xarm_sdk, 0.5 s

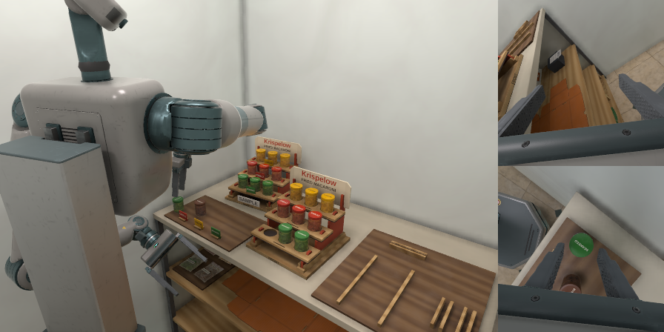R 537 164 991, -3 17 -99, 99 15 -1, 58. L 209 -78 869, -15 -89 -44, -78 38 -50, 128. Base. Camera -537 -611 1629, 85 35 -38, 37 -93 -2
right.set_servo_cartesian([537.2, 163.6, 991.4, -179.7, -9.9, 98.8])
right.set_gripper_position(383)
left.set_servo_cartesian([209.1, -77.6, 869.1, -131.2, -48.2, -156.6])
left.set_gripper_position(850)
base.move(0.0, 0.0, 0.0)

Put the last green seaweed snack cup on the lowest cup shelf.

right.set_servo_cartesian([538.2, 164.6, 988.8, -180.0, -10.1, 98.9])
left.set_servo_cartesian([209.2, -78.1, 869.0, -131.2, -48.2, -156.5])
base.move(0.1, 0.1, 0.0)
